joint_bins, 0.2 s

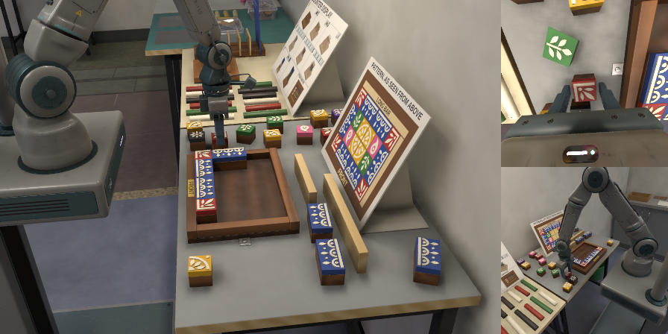R joints -31 34 -3 125 4 21 24, 414 197 37, 0 0 -100, 2 -100 0, 53. Torso joints 532. Base. Camera 393 -972 640, 7 85 -52, 99 -10 -3

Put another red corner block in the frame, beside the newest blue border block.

128 128 128 128 128 128 128 29 128 128 128 128
